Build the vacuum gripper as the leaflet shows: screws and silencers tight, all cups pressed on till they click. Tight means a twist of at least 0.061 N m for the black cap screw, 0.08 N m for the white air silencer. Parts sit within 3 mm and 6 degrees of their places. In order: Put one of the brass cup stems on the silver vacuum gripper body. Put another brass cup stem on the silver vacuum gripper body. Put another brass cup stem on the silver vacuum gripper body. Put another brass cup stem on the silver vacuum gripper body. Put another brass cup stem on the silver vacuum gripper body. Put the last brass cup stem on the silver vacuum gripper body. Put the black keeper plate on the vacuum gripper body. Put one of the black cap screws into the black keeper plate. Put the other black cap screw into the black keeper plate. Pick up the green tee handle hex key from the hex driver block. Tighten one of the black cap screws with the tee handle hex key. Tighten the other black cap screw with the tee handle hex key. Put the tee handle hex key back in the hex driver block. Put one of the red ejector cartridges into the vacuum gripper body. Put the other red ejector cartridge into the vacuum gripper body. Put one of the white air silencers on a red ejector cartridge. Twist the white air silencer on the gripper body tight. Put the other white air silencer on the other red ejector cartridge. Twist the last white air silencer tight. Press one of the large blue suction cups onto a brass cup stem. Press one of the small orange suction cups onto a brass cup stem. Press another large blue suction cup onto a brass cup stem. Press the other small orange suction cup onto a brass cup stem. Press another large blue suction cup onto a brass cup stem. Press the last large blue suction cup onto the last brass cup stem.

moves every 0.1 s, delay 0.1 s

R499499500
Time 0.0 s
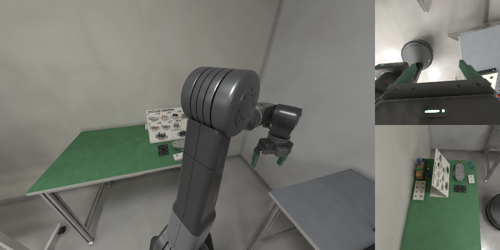C529 R583604351500600500600500509110e510515304

B502502500
B506506502
B512511503
B519517505
R498500501 B525523506
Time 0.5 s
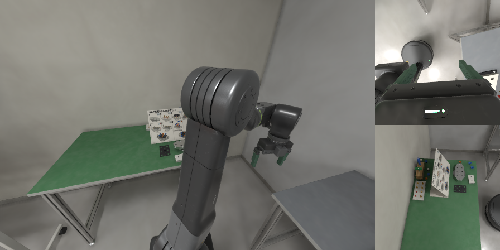C529 R583604351500600500600500509110e510515303

B531528508
B535533509
B540537510
B543540511
B546543512
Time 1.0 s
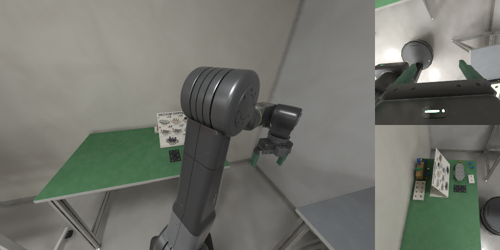C529 R583604351500600500600500509110e512515301

B549546513
B551547513
B551548513
B551548513
B551547513
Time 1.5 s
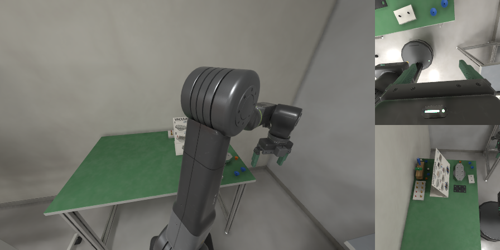C529 R583604351500600500600500509110e512515301

B549546513
B547544512
B544541511
B540537510
B536533509
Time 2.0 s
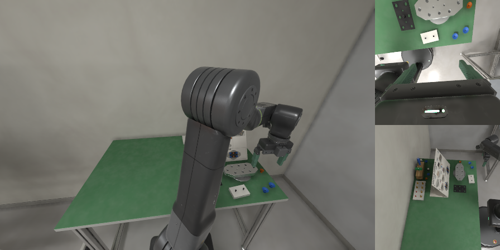C529 R583604351500600500600500509110e512515301

B531529508
B526524507
B520519505
B514513504
B508507502
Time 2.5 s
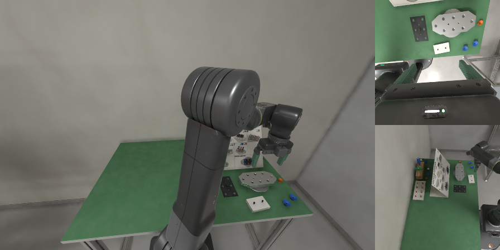C529 R583604351500600500600500509110e511515302

hold
hold
hold
hold
hold
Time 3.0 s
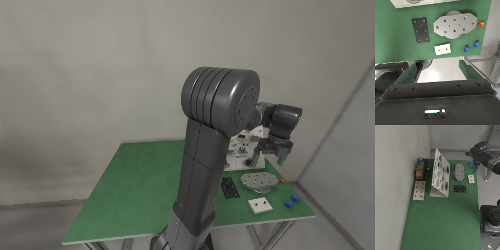C529 R583604351500600500600500509110e510515304

R498493500500500500460
R497485502500500500460
R493475510500499500460
R488468521
R479471535500499500460
R472479546500499500460
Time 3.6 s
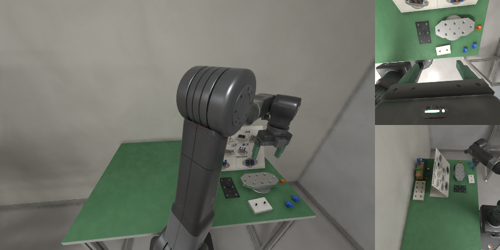C529 R580595356500600500600500510085e507515303

R469489552500499500462
R469496554500499500500
R468501555
R468504555501499500500
R468507555501498500500
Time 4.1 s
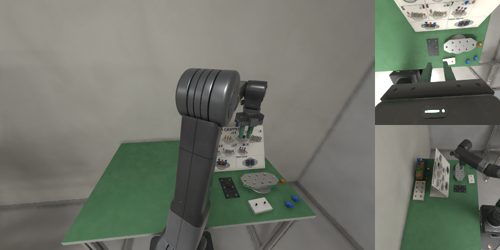C529 R565589383500600499599500511029e506517313

R468508554
R468508554
R469509554501499501500
R469511554501498501500
R469513553
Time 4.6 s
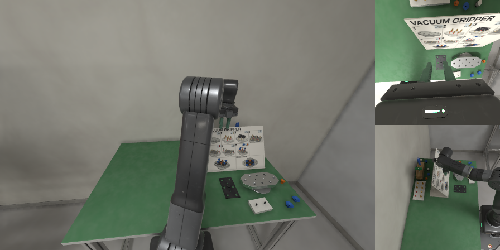C529 R548593413500600499599500514029e505523331

R470517552501499500500
R471521551501499500500
R472526549500499500500
R473531547500499500500
R475537543501498500500
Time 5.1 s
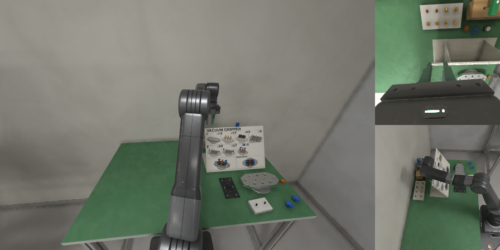C529 R531603441500600499599500516029e502537354

R477541539
R480547533501499500500
R484553528501499500500
R488557522501499500500
R491557516501499500500
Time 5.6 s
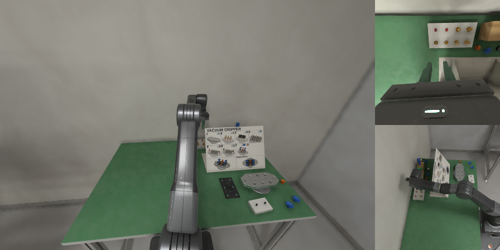C529 R520627461500600499598500518029e497556372

R494553509501499500500
R497545504501499500500
R499531501
R500519500
R500508499
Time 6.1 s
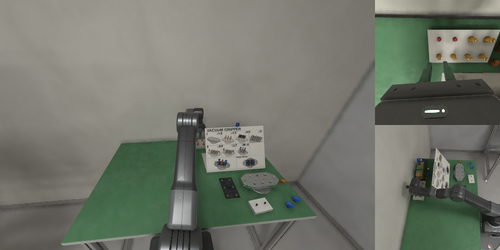C529 R517653467500600500598500520029e496568380

R500502499
hold
hold
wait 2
R499498498
hold
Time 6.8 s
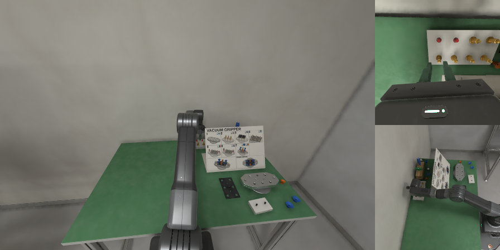C529 R517656467500600500598500520029e496569380

hold
hold
R502503500
R503509500
R503517500
R502522499
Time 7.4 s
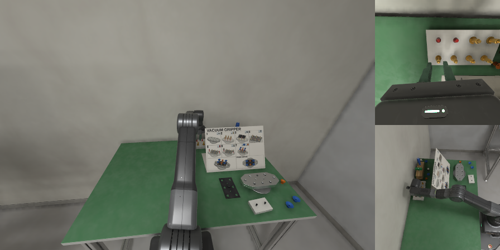C529 R517657467500600500598500520029e496570381

R501520499
R500513499500500500472
R500505499
hold
hold
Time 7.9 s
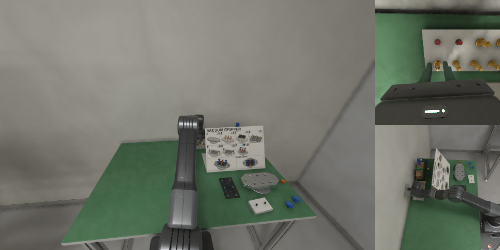C529 R518666467500600500598500520019e497574383

hold
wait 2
R499493499
R499486498
R496480493
R492477486
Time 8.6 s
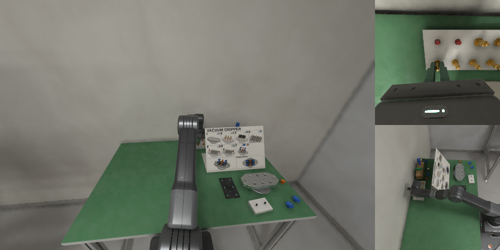C529 R518663467500600500598500520011e497572382

R484478474
R476482461
R469483452
R468484447
R473485444
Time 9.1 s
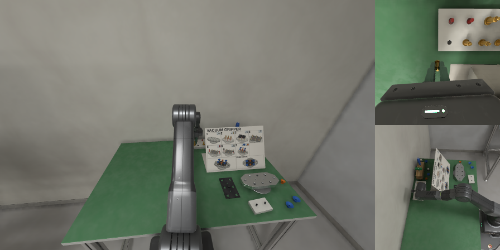C529 R508653451500600500598500520011e492552369

R483486442
R501487442
R519489444
R536491450
R546494456
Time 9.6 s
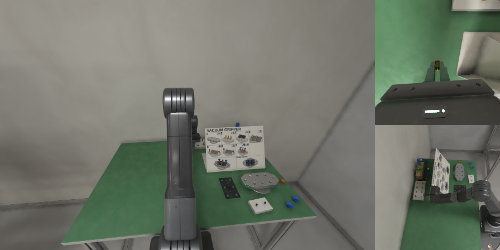C529 R504647421500600501598500520011e490532348

R552496462
R555498467
R558499471
R559499474
R560499475
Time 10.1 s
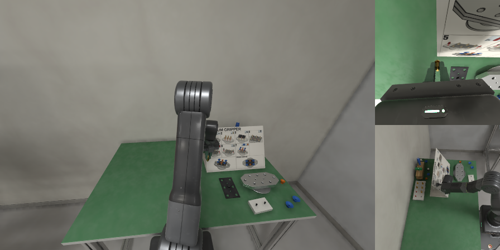C529 R532645401500600500598500520011e502526337

R560499476
R560500476
R560501477
R560501477
R561502478
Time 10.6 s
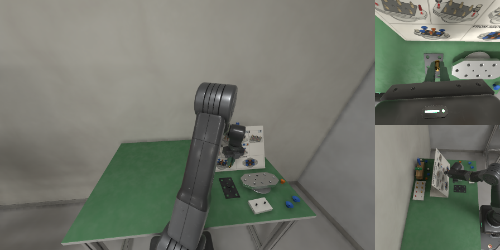C529 R564645389500600500598500520011e517527335

R561502479
R561504480
R561506482
R560507485
R553508488
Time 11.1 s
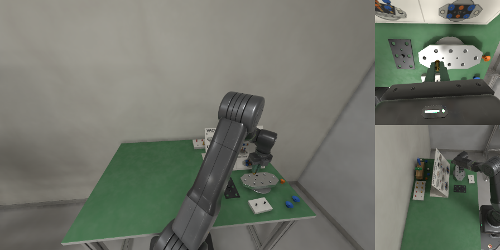C529 R597648378500600500598500520011e536535335

R544510490
R529509493
R516508496
R506504498
R501501499
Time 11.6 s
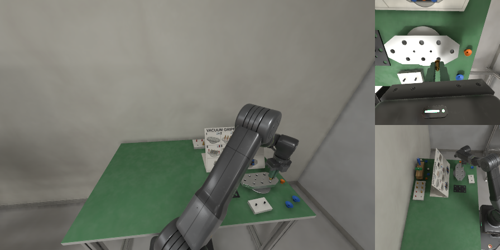C529 R618653374500600500598500520011e549544336

hold
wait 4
R498499499
hold
hold
hold
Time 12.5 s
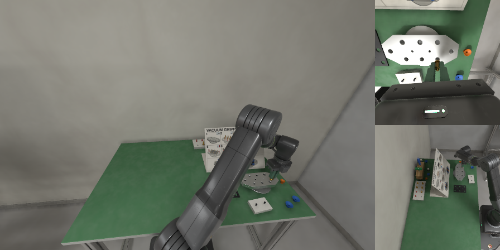C529 R618653374500600500598500520011e549544336

R499500500
R499502499
R499504499
R500504499
R500504499
R499504499
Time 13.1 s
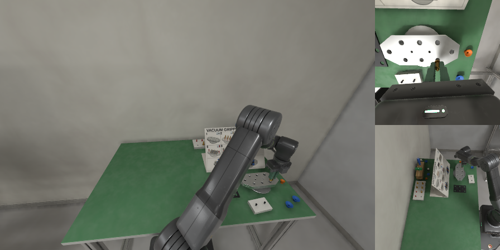C529 R618655374500600500598500520011e550545337

R499504499
R499504500
R499504499
R499504499
R499504499
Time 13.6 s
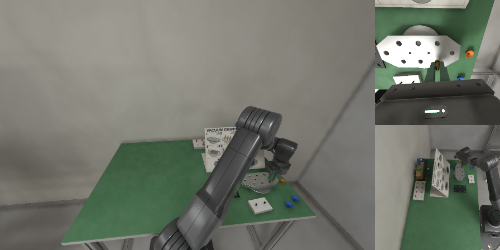C529 R618658374500600500598500520011e551546337

R499504500
R499504500
R499504499
hold
R499500499
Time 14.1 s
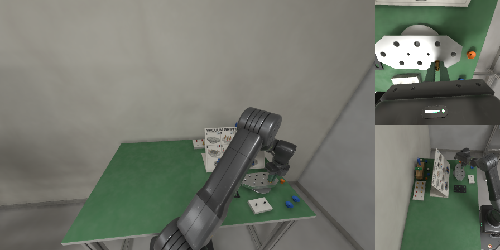C529 R618660374500600500598500520011e552547338

hold
hold
R499501499500500500514
hold
hold
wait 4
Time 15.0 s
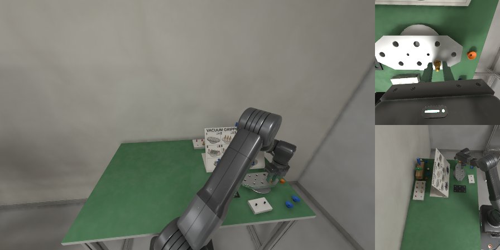C529 R618661373500600500598500520025e552548338

hold
R499496500
R499489500e501492500
R499481499e501483500
R500477499e501479500
R499477499e501480500
R499480499e501481501
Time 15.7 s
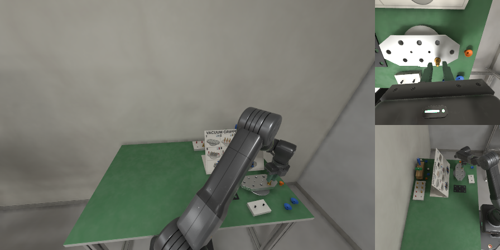C529 R618660374500600500598500520025e551547338

R499488499e502487501
hold
hold
hold
hold
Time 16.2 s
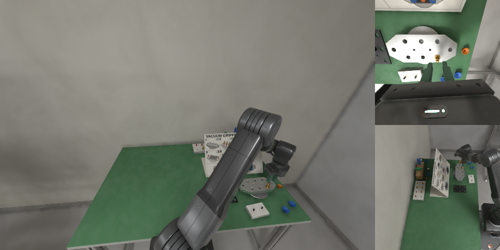C529 R618661373500600500598500520025e552548338

hold
R497494503500503499516
R494489508499506498500
R488481515497510495500
R483473521496514493500
R478465528497519491500
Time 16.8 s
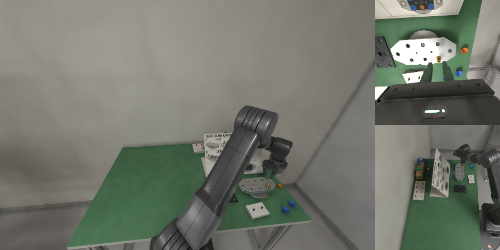C529 R616657377504600498599496511025e548545339

R477460531497522489500
R475458533497523488500
R475458534498523487500
R474458535499523486500
R474459535500522486500
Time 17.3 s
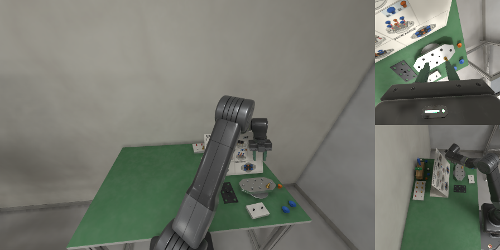C529 R604636394521597487593476473041e532538344

R473461536501522486500
R473462536502522485500
R472464537503521485500
R470467539503520485500
R469473541504520484500
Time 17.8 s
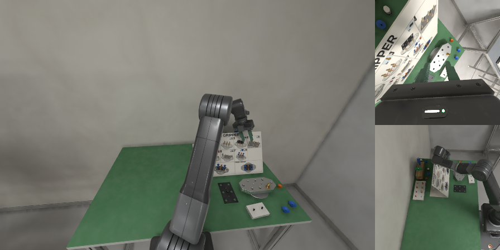C529 R589615414540589477565455439041e519540352

R469481542505519484500
R471496539505518484500
R474511535505516485500
R481522528505513486500
R489526520504511488500
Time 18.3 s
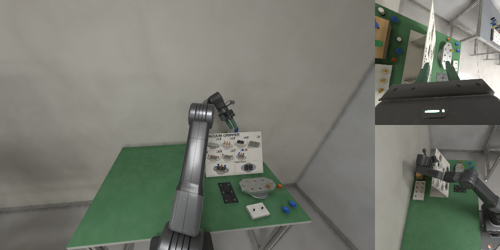C529 R572610438556576467522448417041e509558372

R498521509503507492500
R504514500502504496500
R504506496
R501502498
hold
